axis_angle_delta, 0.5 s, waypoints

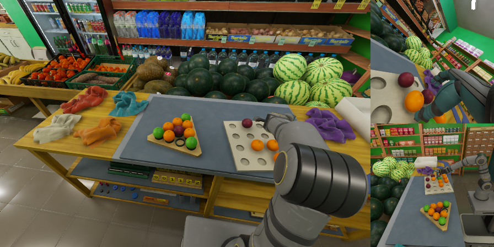R 551 -208 113, 29 -32 -90, 61 -66 43, 69, tips 12 -2 105, 18 80 105, 3 80 105. Base. Camera 21 170 577, 72 10 -69, 14 -99 0

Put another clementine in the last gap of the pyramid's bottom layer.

position: 1.9 -2.7 -5.6; rotation: -0.34 -0.47 -0.81 0.8; gripper: 6.9; thumb: 0.0 0.0 0.0; index: 0.0 0.0 0.0; middle: 0.0 0.0 0.0
base: 0.0 0.0 0.0
